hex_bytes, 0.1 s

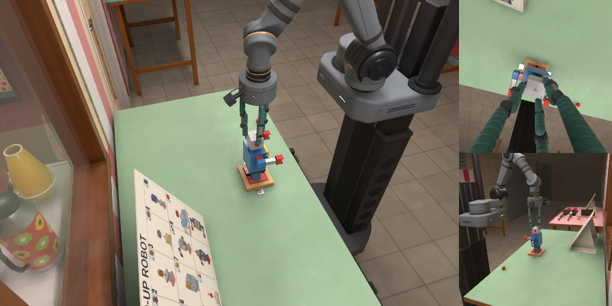R 59 677 760, -1 100 1, -97 -1 26, 46. Base. Camera 881, -2 71 71, 100 3 0

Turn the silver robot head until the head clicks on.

800800800800800800B4F800800800
